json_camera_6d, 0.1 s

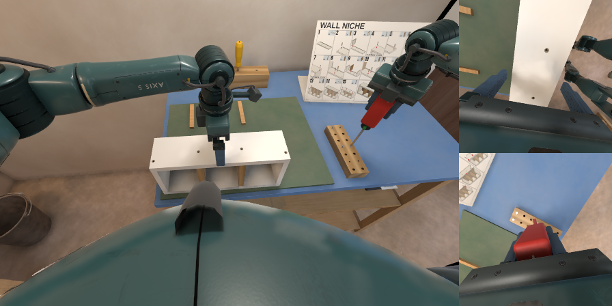R 425 -123 591, 14 46 87, 71 57 -41, 42. L -27 -27 536, 1 58 81, 8 81 -58, 110. Base. Head -6 54. Camera 1402, 0 -59 -81
{"right": {"position": [0.425, -0.123, 0.591], "rotation": [0.689, -0.679, 0.253, 0.712, 0.568, -0.413], "gripper": 0.042}, "left": {"position": [-0.027, -0.027, 0.536], "rotation": [0.997, -0.070, 0.043, 0.082, 0.810, -0.580], "gripper": 0.110}, "base": [0.000, 0.000, 0.000], "head": [-0.102, 0.942]}

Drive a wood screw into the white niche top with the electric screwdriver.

{"right": {"position": [0.425, -0.129, 0.583], "rotation": [0.690, -0.678, 0.255, 0.711, 0.568, -0.414], "gripper": 0.032}, "left": {"position": [-0.026, -0.027, 0.536], "rotation": [0.997, -0.070, 0.043, 0.082, 0.810, -0.580], "gripper": 0.110}, "base": [0.000, 0.000, 0.000], "head": [-0.101, 0.941]}
